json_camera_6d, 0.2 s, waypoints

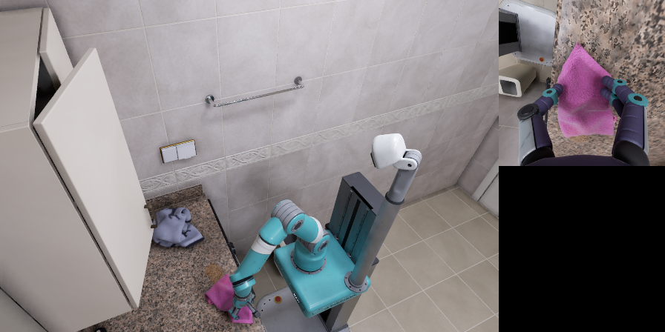R -24 541 1225, 0 73 68, -76 44 -48, 52, tips 0 -34 122, 10 33 123, -10 33 123. Camera 2155, 0 -73 -68
{"arm": {"position": [-0.024, 0.541, 1.225], "rotation": [0.654, 0.518, -0.551, -0.757, 0.444, -0.480], "gripper": 0.052, "thumb": [0.000, -0.034, 0.122], "index": [0.010, 0.033, 0.123], "middle": [-0.010, 0.033, 0.123]}}

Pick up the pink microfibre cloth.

{"arm": {"position": [-0.024, 0.552, 1.235], "rotation": [0.655, 0.524, -0.545, -0.756, 0.441, -0.485], "gripper": 0.053, "thumb": [0.000, -0.033, 0.122], "index": [0.010, 0.034, 0.123], "middle": [-0.010, 0.033, 0.123]}}
